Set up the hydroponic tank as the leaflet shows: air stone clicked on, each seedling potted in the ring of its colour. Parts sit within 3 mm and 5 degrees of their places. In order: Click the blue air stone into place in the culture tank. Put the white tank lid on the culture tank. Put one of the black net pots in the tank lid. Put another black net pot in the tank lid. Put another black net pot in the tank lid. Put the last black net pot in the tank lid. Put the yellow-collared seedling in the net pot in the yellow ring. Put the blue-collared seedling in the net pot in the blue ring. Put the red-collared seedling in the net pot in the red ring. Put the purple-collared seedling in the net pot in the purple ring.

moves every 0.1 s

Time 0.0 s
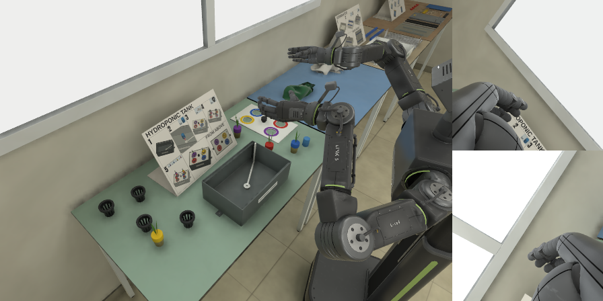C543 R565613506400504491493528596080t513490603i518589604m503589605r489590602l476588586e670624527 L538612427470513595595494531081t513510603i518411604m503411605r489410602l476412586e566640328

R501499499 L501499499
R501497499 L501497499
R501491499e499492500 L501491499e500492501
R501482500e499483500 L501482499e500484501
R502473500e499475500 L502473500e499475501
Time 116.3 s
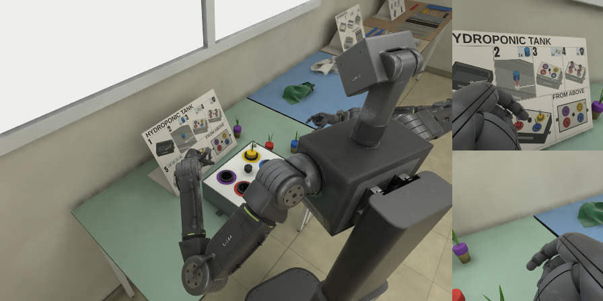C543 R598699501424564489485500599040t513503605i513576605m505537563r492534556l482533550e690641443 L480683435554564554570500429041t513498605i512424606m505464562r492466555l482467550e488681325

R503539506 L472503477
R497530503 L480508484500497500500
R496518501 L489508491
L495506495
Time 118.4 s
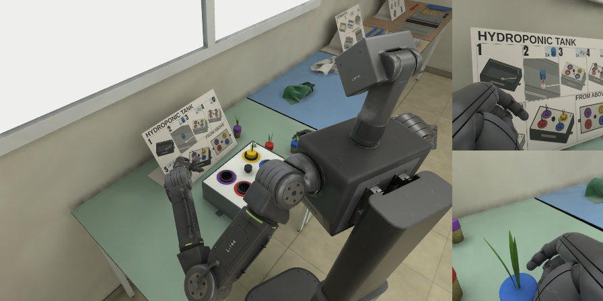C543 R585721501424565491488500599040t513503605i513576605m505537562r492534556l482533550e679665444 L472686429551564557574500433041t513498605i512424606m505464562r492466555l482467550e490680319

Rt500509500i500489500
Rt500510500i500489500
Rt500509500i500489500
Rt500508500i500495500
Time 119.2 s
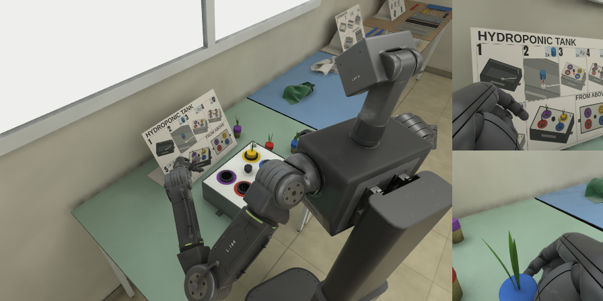C543 R585721501424565491488500599023t512513605i513561605m505537561r492534554l482533549e679665444 L472686429551564557574500433041t513498605i512424606m505464562r492466555l482467550e490680319

Rt501512498i501488497l501500498
Rt501516497i501486497m500500497r500500498l501500498
Rr500500498
Rm500500497r500500498l500500498
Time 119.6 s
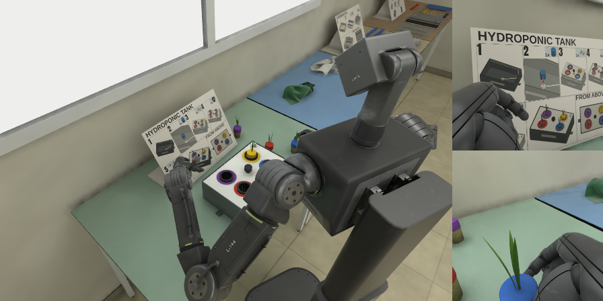C543 R585721501424565491488500599022t513514604i512561605m505537557r492534551l483533546e679665444 L472686428551564557574500433041t513498605i512424606m505464562r492466555l482467550e490680319

Rr500500498l500500498
hold
Rt501514498m500500498r500500498l500500498
R500498499
R500492499
R500483499m500501498r500501499l500501499
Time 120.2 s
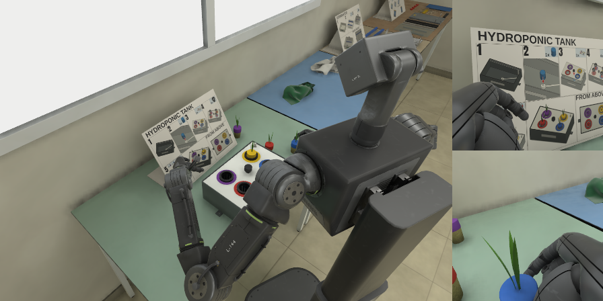C543 R585721501424565491488500599022t513514605i512561605m505537554r492533549l482533544e679665444 L472686429551564557574500433041t513498605i512424606m505464562r492466555l482467550e490680319

R500470498500499500500
R499459497500498500500e510470511
R496448494500495501500e511461514
R492442489500492500500r499501499l500501500
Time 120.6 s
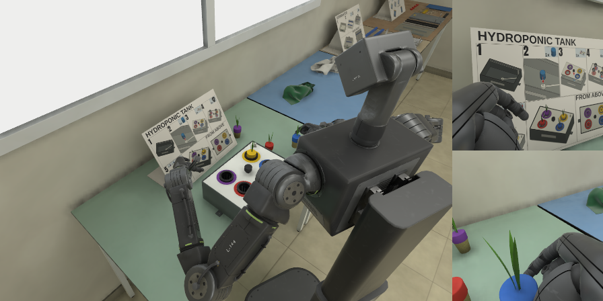C543 R584710500424565490487500599023t513513605i512560605m505538553r492534548l482534543e682657446 L472686429551564557574500433041t513498605i512424606m505464562r492466555l482467550e490680319

R484444479500490500500
R476450468500489500500
R468463458500487501500
R463474451500486501500
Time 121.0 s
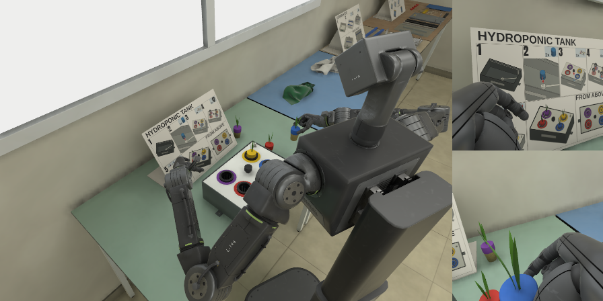C543 R578694492426565482476500597023t513513605i512560605m505538553r491535548l482535543e683648449 L472686429551564557574500433041t513498605i512424606m505464562r492466555l482467550e490680319

R460485447500486501500
R458490445500486500500
R458494445500486500500
R458495445500487500500e472524512
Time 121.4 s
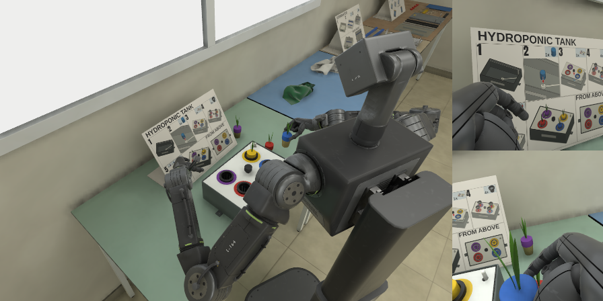C543 R565690475430565471462500592023t513513605i512560605m505538553r491535548l482535543e678654452 L472686429551564557574500433041t513498605i512424606m505464562r492466555l482467550e490680319

R459495447500489500500
R461494449500490500500
R466494455
R472496461500495501500
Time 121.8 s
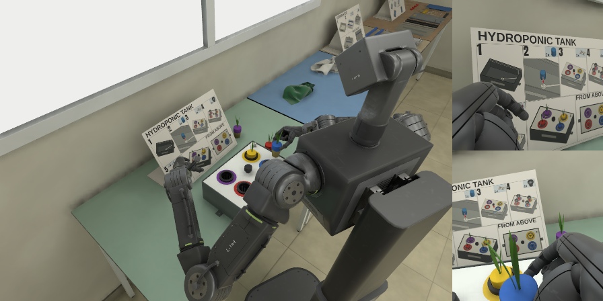C543 R552688459434565463451500587023t513513605i512560605m505538553r491535548l482535543e668662456 L472686428551564557574500433041t513498605i512424606m505464562r492466555l482467550e490680319

R480501471
R487507480t500515497i503485496r500501499
R493508489
hold
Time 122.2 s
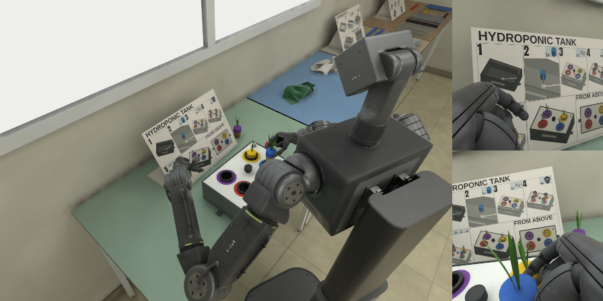C543 R546690451434564462449499586023t512513604i513560605m505538553r491536547l482535543e662669455 L472686428551564557574500433041t513498605i512424606m505464562r492466555l482467550e490680319

hold
hold
Rt502514498i501486497
hold
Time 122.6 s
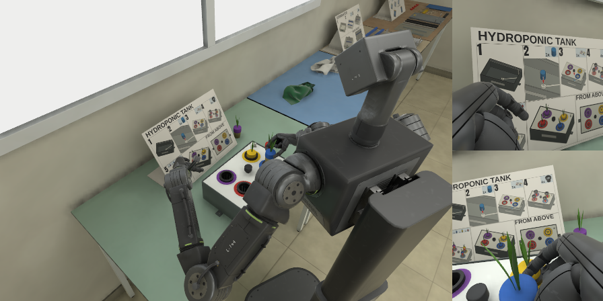C543 R545690451434564462449499586023t511513604i514560605m505538553r491536547l482535543e662670455 L472686428551564557574500433041t513498605i512424606m505464562r492466555l482467550e490680319

hold
Rt502515498
R502499500
hold
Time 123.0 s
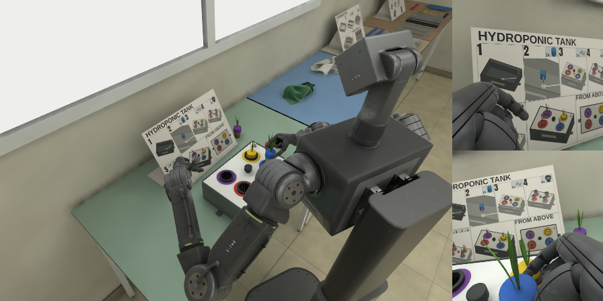C543 R546690451434564462449499586023t512513605i513560606m505538553r491536547l482535543e662670455 L472686428551564557574500433041t513498605i512424606m505464562r492466555l482467550e490680319

hold
hold
hold
R501506499
R501512499
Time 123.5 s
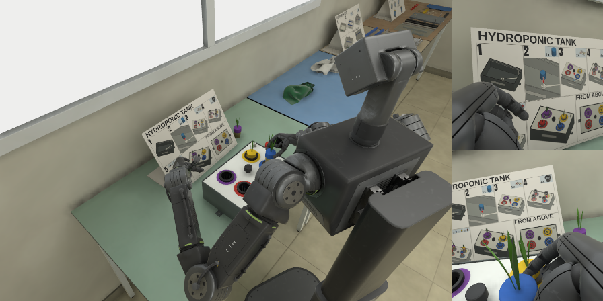C543 R546691451434564462449499586023t512513605i513560606m505538553r491536547l482535543e662669455 L472686428551564557574500433041t513498605i512424606m505464562r492466555l482467550e490680319

R501521499
R501527499t503515497e500507494
R501529499e500508494
R501527499500500500500e500508494
